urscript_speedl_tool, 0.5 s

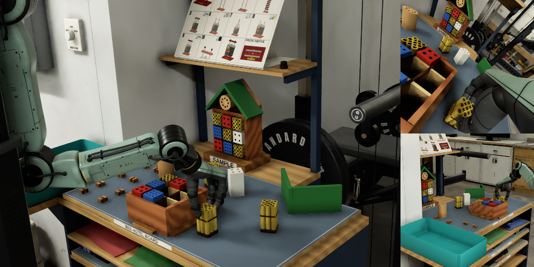R -23 673 1368, 0 100 0, 69 0 73, 39, tips 19 25 148, 31 83 150, 8 84 150, -13 49 73. Base. Camera 1473, -2 32 95, 100 6 0

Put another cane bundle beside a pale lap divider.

speedl(in_tool([0.012, 0.006, -0.044, 0.02, -0.02, 0.00]), a=5)
rq_move(201)
set_thumb([0.000, 0.000, 0.000])
set_index([0.000, 0.000, 0.000])
set_middle([0.000, 0.000, 0.000])
set_ring([0.000, 0.002, -0.006])
set_base([0.000, 0.000, 0.000])
